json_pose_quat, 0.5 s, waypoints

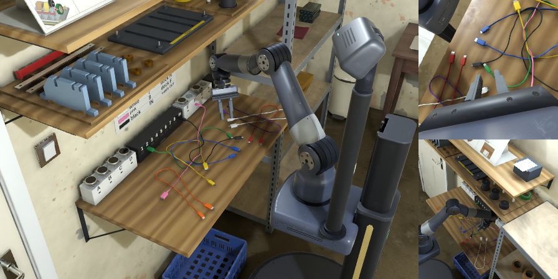R 499 -159 1008, -32 34 -89, 74 67 -1, 29. Base. Camera -216 1256 2085, 39 -69 -60, -88 -48 -1
{"arm": {"position": [0.499, -0.159, 1.008], "rotation": [0.218, -0.393, -0.888, -0.092], "gripper": 0.029}, "base": [0.000, 0.000, 0.000]}

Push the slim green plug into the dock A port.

{"arm": {"position": [0.485, -0.151, 0.966], "rotation": [0.231, -0.300, -0.923, -0.069]}}
